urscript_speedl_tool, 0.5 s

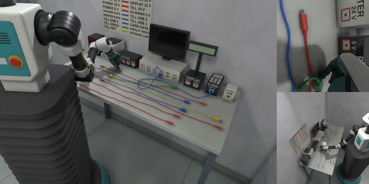R -123 674 1201, 49 82 -31, 5 33 94, 16, tips 15 25 124, 15 68 125, 6 44 74, -9 40 66, -21 39 60. Base. Camera 695, 2 59 81, 100 -3 0

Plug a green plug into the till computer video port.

speedl(in_tool([0.002, 0.000, 0.001, 0.00, 0.00, 0.00]), a=5)
rq_move(228)
set_thumb([0.000, 0.010, 0.000])
set_index([0.000, -0.007, 0.000])
set_middle([0.000, 0.000, 0.000])
set_ring([0.000, 0.000, 0.000])
set_little([0.000, 0.000, 0.000])
set_base([0.000, 0.000, 0.000])
